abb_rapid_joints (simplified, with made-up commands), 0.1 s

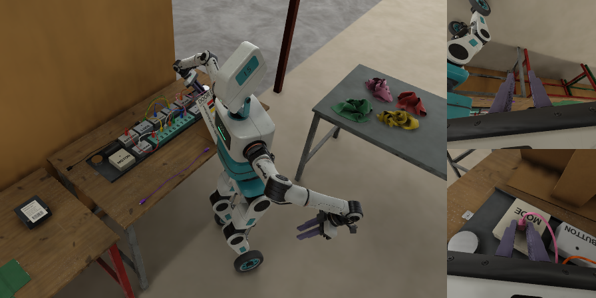R joints 31 103 -84 58 -61 99 -17, 8 -661 60, -56 43 -71, 61 79 0, 22. L joints 149 53 52 96 55 109 -7, -2 555 226, 50 -30 -81, 52 85 0, 31. Torso joints 376. Base. Camera 623 1131 1496, -28 -64 -72, -93 35 5
T_ROB_R: MoveAbsJ [31.0,102.6,-83.6,58.0,-60.9,99.0,-16.6], v10, fine, tool0;
T_ROB_R: g_MoveTo 21.9;
T_ROB_L: MoveAbsJ [149.4,53.3,52.3,95.8,55.0,109.0,-7.4], v10, fine, tool0;
T_ROB_L: g_MoveTo 30.9;
Set_torso [376.3];
Set_base [0.0,0.0,0.0];

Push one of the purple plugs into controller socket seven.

T_ROB_R: MoveAbsJ [31.1,102.5,-80.9,56.5,-62.5,101.7,-16.7], v150, fine, tool0;
T_ROB_L: MoveAbsJ [149.4,53.3,52.4,95.8,55.1,108.9,-7.4], v10, fine, tool0;
